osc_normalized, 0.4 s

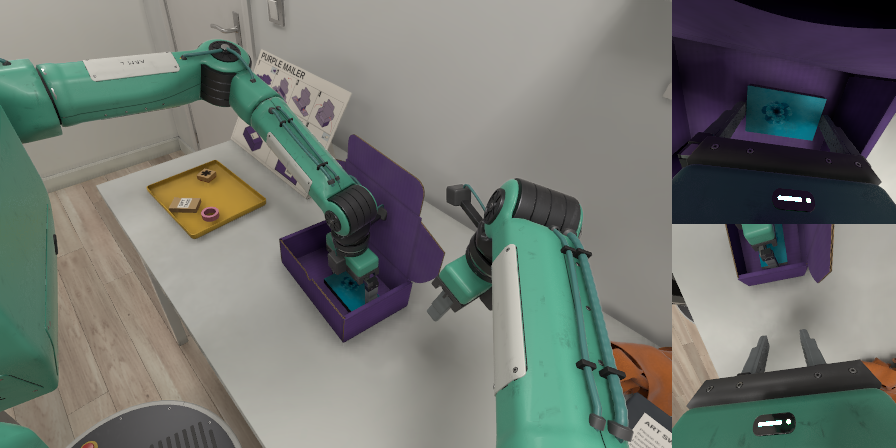R 620 -226 200, -3 27 -96, 99 10 0, 46. L 592 -8 26, 8 1 -100, 10 -99 0, 110. Base. Camera 294 -460 660, 37 66 -65, 88 -47 2

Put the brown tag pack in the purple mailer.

[0.000, 0.000, 0.000, 0.000, 0.000, 0.000, 0.16, -0.002, 0.031, 0.432, 0.000, 0.000, 0.000, -1.00, 0.000, 0.000, 0.000]
